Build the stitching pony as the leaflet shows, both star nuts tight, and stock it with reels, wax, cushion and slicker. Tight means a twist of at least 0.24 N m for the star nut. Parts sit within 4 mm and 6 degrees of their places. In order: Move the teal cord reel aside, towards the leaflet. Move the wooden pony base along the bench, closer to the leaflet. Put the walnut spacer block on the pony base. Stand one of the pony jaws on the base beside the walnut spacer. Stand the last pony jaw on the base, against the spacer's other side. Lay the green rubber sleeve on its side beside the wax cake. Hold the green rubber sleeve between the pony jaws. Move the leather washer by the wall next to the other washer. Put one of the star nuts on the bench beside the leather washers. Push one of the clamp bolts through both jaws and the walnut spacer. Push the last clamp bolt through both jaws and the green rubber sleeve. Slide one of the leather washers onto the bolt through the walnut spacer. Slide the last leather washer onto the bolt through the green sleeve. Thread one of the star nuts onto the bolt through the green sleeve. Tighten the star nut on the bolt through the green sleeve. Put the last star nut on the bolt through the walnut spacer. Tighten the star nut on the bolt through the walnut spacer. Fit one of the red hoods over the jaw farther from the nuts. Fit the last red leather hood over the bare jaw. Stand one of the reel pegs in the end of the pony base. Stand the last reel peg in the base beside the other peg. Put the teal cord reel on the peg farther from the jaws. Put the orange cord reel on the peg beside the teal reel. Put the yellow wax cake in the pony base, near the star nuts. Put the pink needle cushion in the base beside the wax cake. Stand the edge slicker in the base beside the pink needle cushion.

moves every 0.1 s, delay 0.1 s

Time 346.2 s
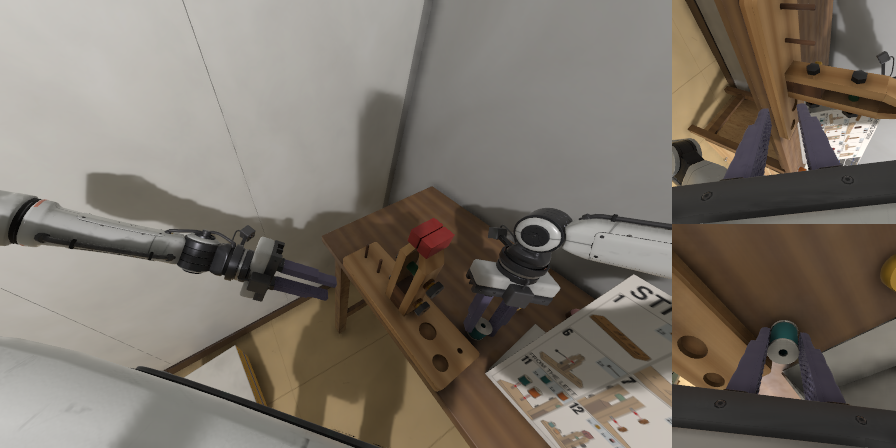C546 R582635297495597475598500479035e623538257 L500618312590544495544413525033e385540295 E515547

R485461535500517499500e487483515
R480464544501522499500
R474469548501524500500
R467477548501525500500
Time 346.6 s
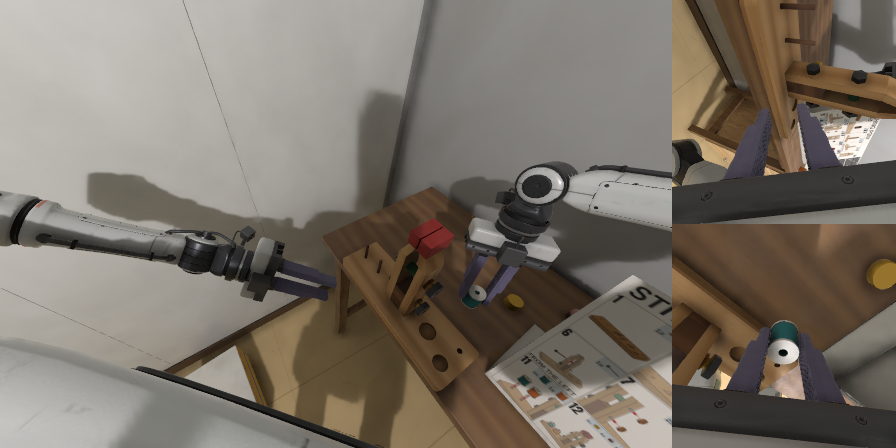C546 R576619311490597478590499456035e617531264 L500618312590544495544413525033e385540295 E515547

R459487547501526500500
R454495545501526500500e462500528
R450501542501525501500e460502525
R447503538502525501500
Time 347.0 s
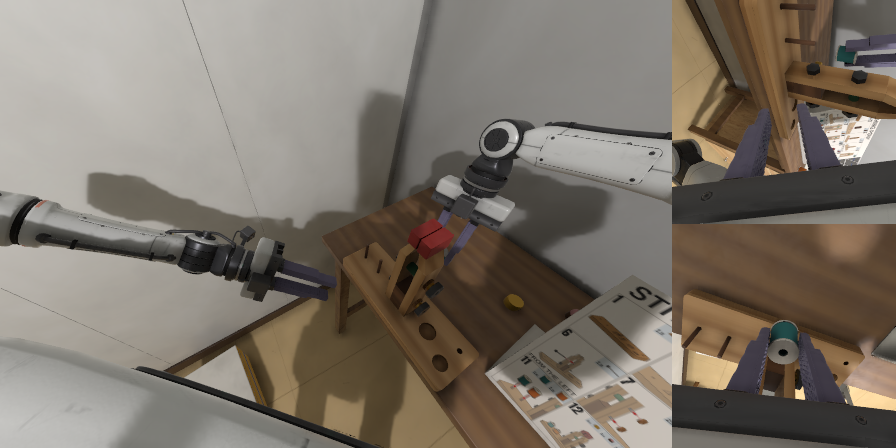C546 R558612332482597483566499425035e602531277 L500618312590544496544414525033e385540295 E515547

R445504529501523501500
R447503521500519501500
R462504513500513501500
R479505507501507501500
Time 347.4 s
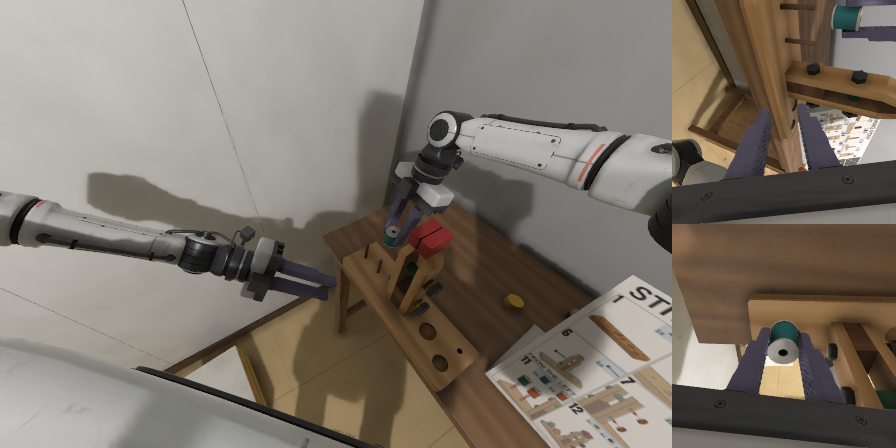C546 R535613345476597490537499407035e584534286 L500618312590544496544414525033e386540295 E515547

R492504502
R498501500
hold
hold
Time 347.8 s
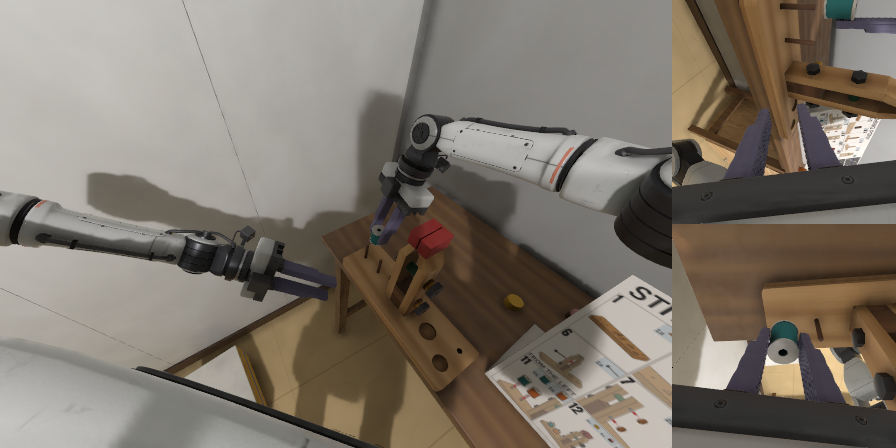C546 R529614347475596492532500405035e580535287 L500618312590544496544413525033e385540295 E515547

hold
R499500500
R498501500
R497501499
R496501498
R495501498
